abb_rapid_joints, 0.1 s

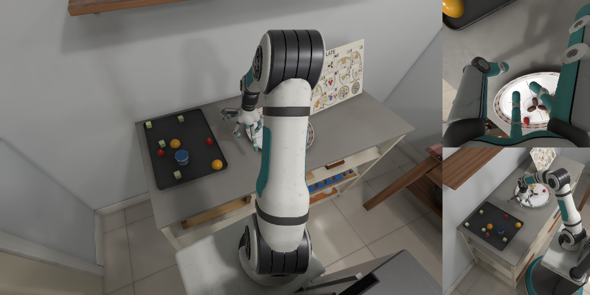R joints 25 32 104 0 44 55, 541 -221 931, 0 -1 -100, 18 -98 0, 55, tips 0 -35 146, 113 -37 129, 21 29 147, -21 29 147, -112 -36 130. Torso joints 700. Base. Camera 10 153 1640, 55 -26 -79, -43 -90 0
MoveAbsJ [24.6,31.8,104.2,-0.4,43.8,55.2], vmax, fine, tool0;
g_MoveTo 54.8;
Set_thumb [0.0,-35.3,146.5];
Set_index [112.9,-37.0,129.0];
Set_middle [20.5,28.6,146.8];
Set_ring [-21.1,28.8,146.6];
Set_little [-111.9,-36.3,130.1];
Set_torso [700.3];
Set_base [0.0,0.0,0.0];

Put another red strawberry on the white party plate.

MoveAbsJ [19.6,31.2,105.3,0.3,43.5,69.0], vmax, fine, tool0;
Set_thumb [0.0,-34.7,146.4];
Set_index [112.8,-37.0,129.1];
Set_middle [20.2,28.5,146.6];
Set_ring [-20.8,28.5,146.4];
Set_little [-113.4,-36.8,128.4];
Set_base [0.0,-0.1,0.0];
